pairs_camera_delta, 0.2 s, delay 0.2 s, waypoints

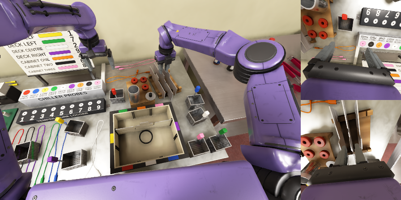R 74 -169 689, 0 54 84, 93 -31 20, 26. L -233 -160 584, 0 54 84, -100 8 -5, 94. Base. Head -6 57. Camera 621, 0 -54 -84

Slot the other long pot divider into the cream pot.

R: position x=+0 y=+20 z=+32 | L: position x=+0 y=+0 z=+0 | base forward=+0 left=+0 turn_left=+0.0 | head pan=+0.0 tilt=-0.1
